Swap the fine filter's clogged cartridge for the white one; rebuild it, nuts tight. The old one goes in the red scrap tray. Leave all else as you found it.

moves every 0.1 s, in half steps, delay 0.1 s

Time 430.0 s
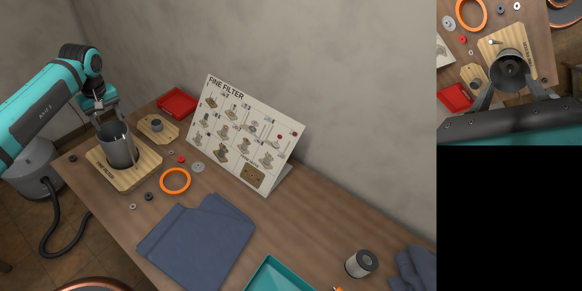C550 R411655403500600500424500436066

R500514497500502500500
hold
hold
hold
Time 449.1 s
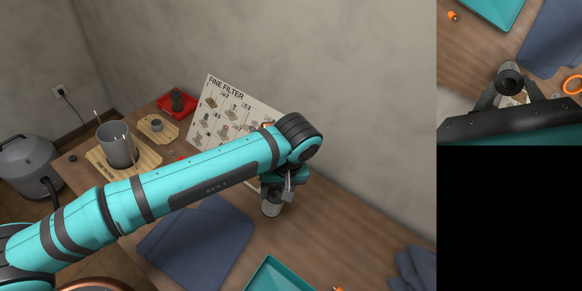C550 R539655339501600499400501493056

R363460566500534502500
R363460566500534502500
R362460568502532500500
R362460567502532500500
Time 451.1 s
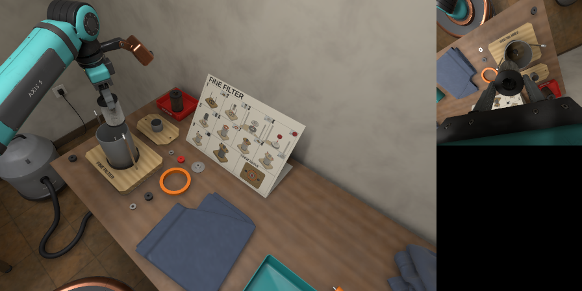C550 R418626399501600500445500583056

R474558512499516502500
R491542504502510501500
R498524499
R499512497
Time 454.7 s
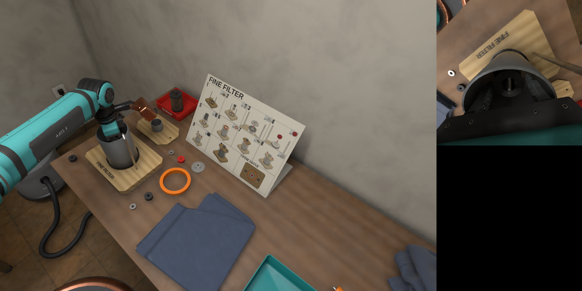C550 R411680403500600500456500590066

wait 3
R499466497
R499434497
R499398497501496498500
R504384497500490500500
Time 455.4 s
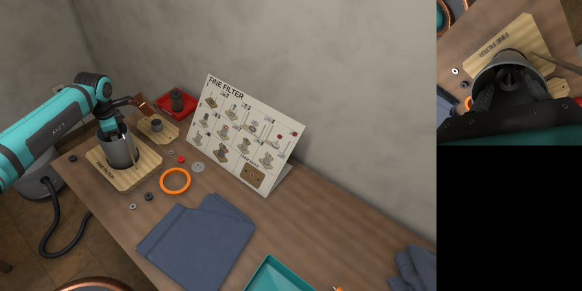C550 R411673403500600500456500590066

R513382497500464500500
R530392495500436500500
R560426494500414500500
R589464492500406500500
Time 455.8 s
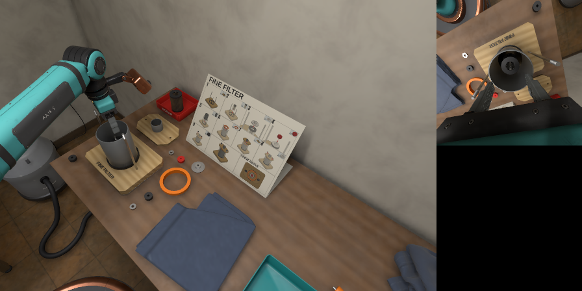C550 R414653403500600500434500575066

R610508490500400500500
R619536490500396500500
R620552489500392500500
R620558490499392498500
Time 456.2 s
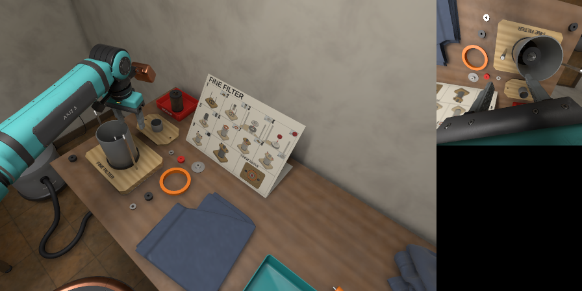C550 R433655401500600500402500522066

R618560488500398498500
R611558488500418498500
R608558489500444500500
R618566490500472500500
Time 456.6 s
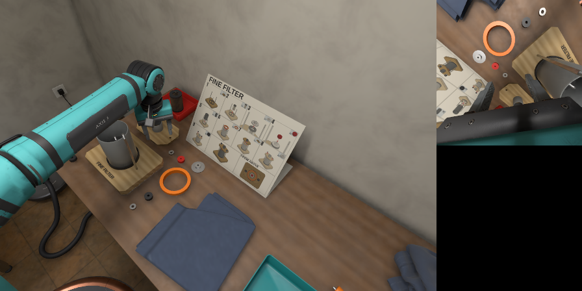C550 R454666400500600500407500463066

R622578490
R618598491
R598608491
R571612493
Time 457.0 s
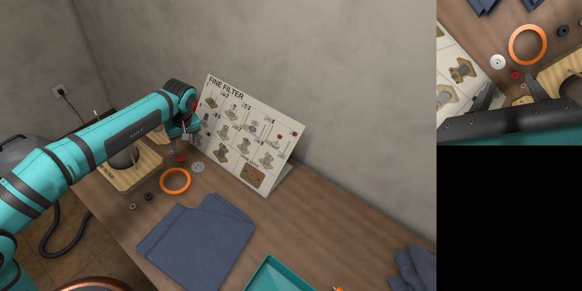C550 R476681398499600500410499456066

R543598494
R520572496
R505542498
R498522499
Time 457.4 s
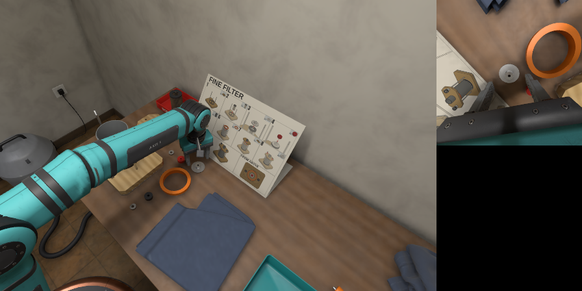C550 R484698398500600500410500456066

R498510499
hold
hold
hold
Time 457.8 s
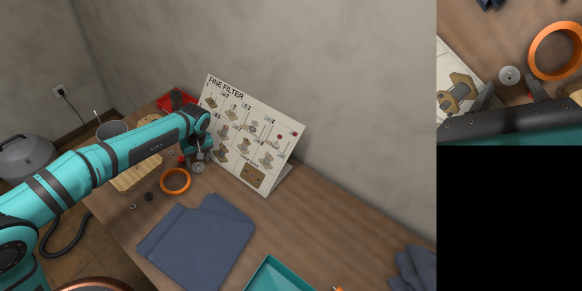C550 R484700398500600500410500456066

hold
hold
R497498501
R496498500
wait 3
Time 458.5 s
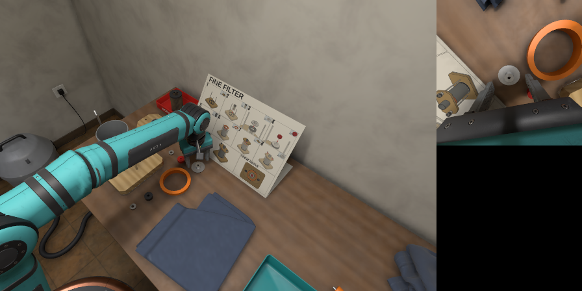C550 R483701398500600500410500456066

R498512499500500500471
R498528499
R499538497
R499532497
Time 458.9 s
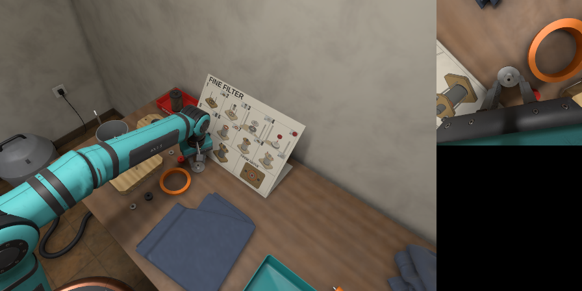C550 R483704398500600500410500456037

R499518497
hold
R498500499
hold
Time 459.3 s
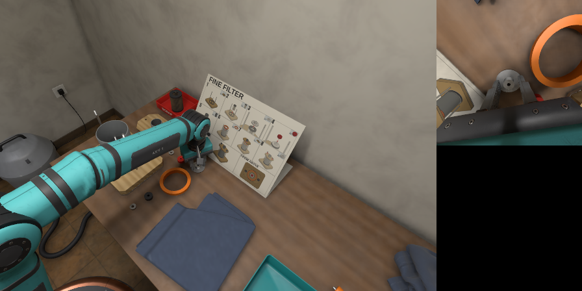C550 R483708398500600500410500456037

hold
R498498499500500500462
hold
hold
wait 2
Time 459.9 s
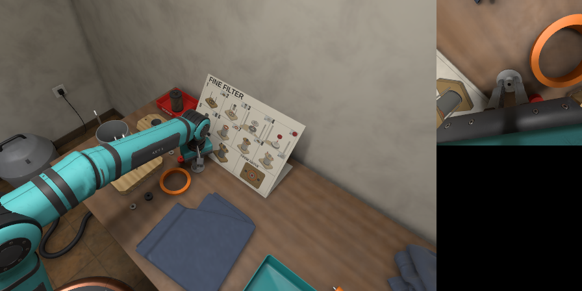C550 R483708398500600500410500456019

hold
R494470499500496500500
R485440499500490500500
R456412503500482500500
R426406504500476500500
R400402506500472500500
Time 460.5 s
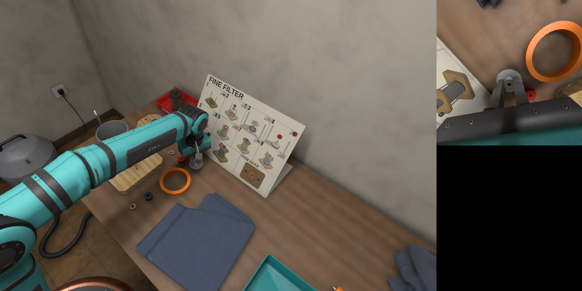C550 R481699398500600500413500451019

R386398506500468500500
R382396507502468501500
R381396508502468501500
R381396507500468503500
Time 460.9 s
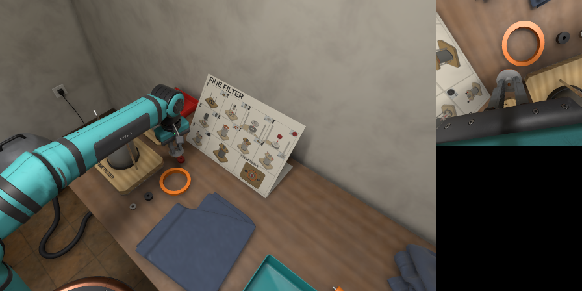C550 R462682399501600500423501436019

R381398507499468501500
R381398507499468501500
R382398508500468500500
R383396506501468502500
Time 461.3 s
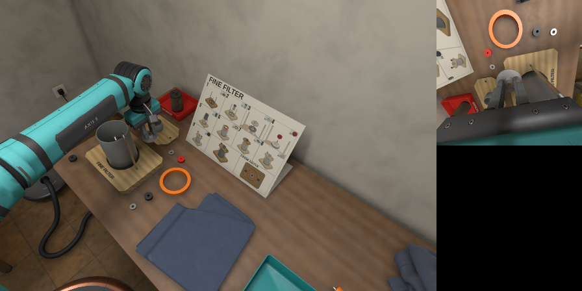C550 R440664401501600500438500422019

R385398508500468503500
R397410506499472503500
R415424504499476503500
R440446501501484502500
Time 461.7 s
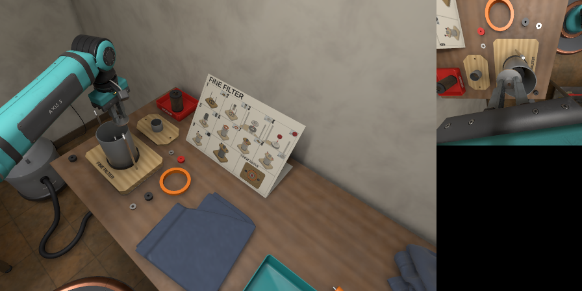C550 R420646402500600500455500411019

R462464500500490500500
R478482501
R489490500500498500500
hold
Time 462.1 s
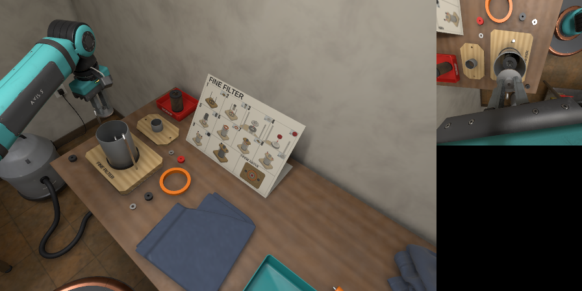C550 R411639403500600500462500408019

hold
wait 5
R500496496
R502496495
hold
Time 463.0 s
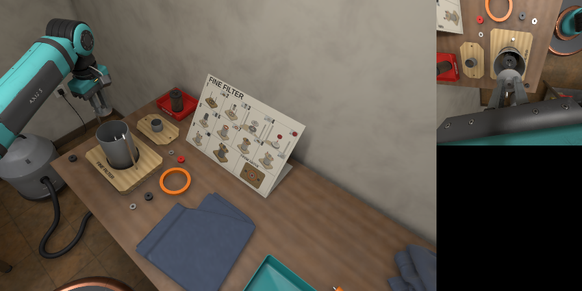C550 R411638403500600500462500407019

R501498497
hold
hold
R501524497
R501550497
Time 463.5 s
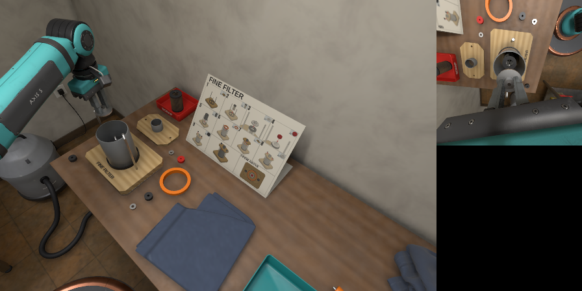C550 R411638403500600500462500407019

R499576498
R499584498
R498588496
R500588496
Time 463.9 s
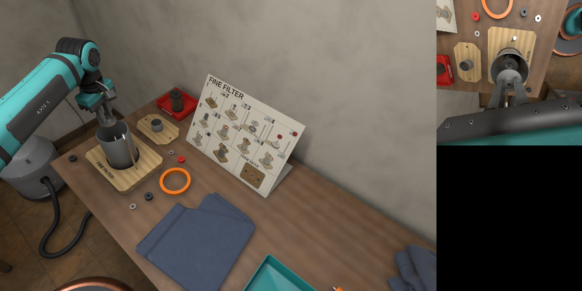C550 R411652403500600500462500407019

R500580496
R501568497
R499550498
R499534498
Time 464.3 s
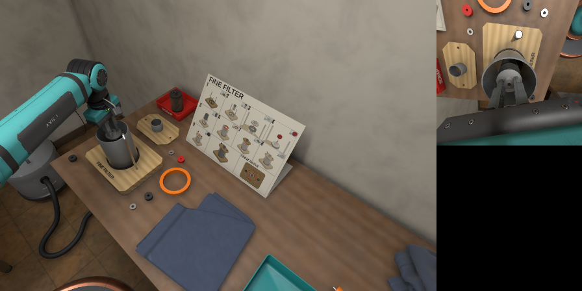C550 R411666403500600500462500407019

R499524498
R501522497
R501522497
R501520497
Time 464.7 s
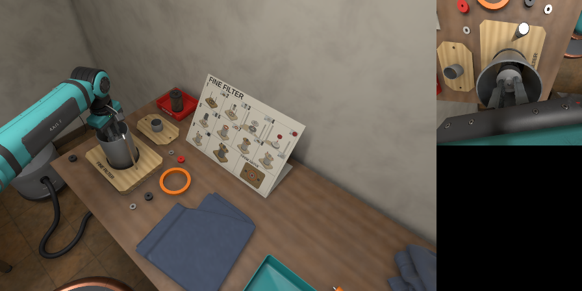C550 R411672403500600500462500407019

R501520497
R501520497
R501514497
hold
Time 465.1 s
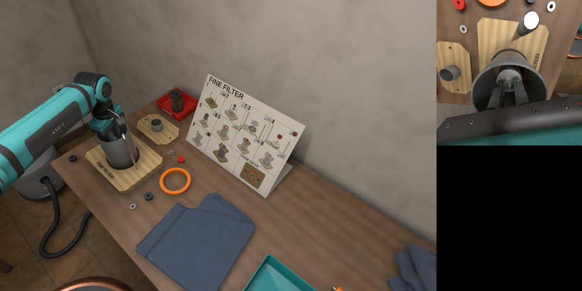C550 R411676403500600500462500407019

hold
R501498497500498500515
hold
hold
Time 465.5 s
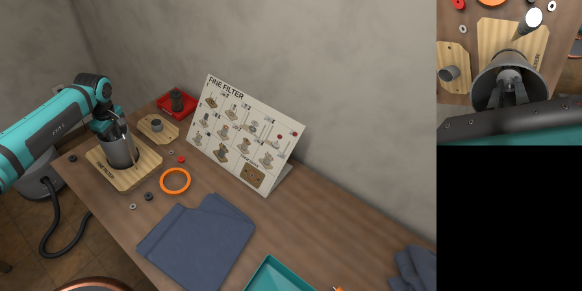C550 R411676403500600500463500407031

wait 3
R501468497500500500506
R501434497
R503398497
R512388497
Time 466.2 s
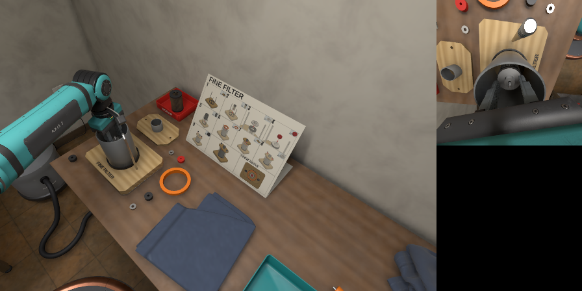C550 R411672403500600500463500407040

R536408499500502500500
R565444502500504500500
R601492505500506500500
R628528506500508500500
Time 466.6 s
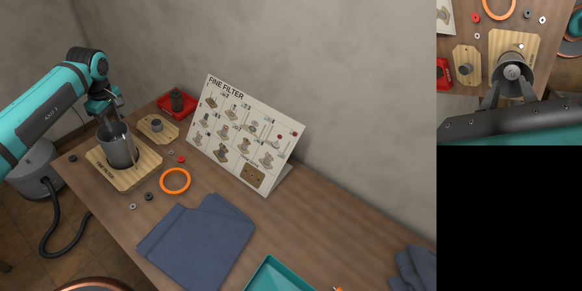C550 R416655403500600500462500407040

R642552503500510500500
R643566503500510500500
R635580502499510498500
R627592502499508498500
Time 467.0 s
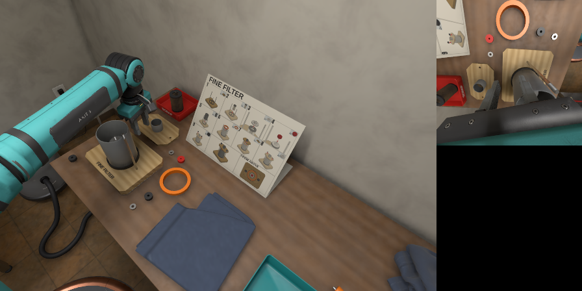C550 R440663404499600500457500410040

R610610502499508498500
R591622503501506497500
R564622501
R538608500501502497500
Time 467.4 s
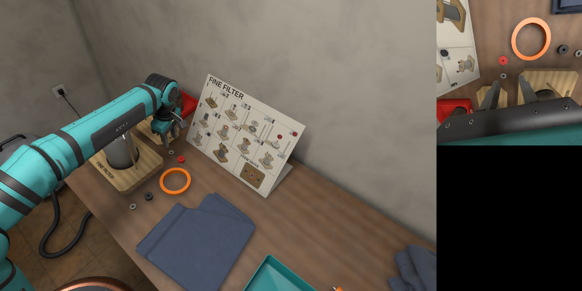C550 R461682405499600500453499412040

R517578498
R506552499
R501528497
R499514498
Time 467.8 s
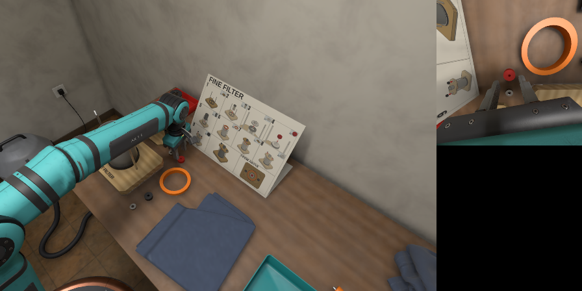C550 R466698405500600500452500412040

hold
hold
hold
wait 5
R499516498
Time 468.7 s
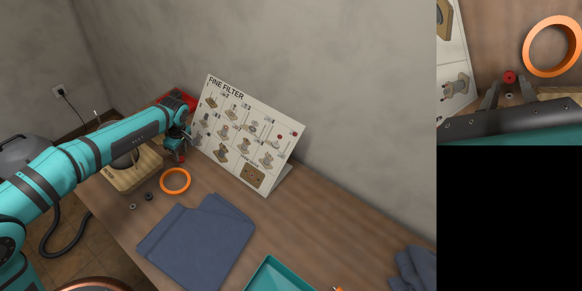C550 R466700405500600500452500412040

R499534498
R499546498
R499540498
R499524498
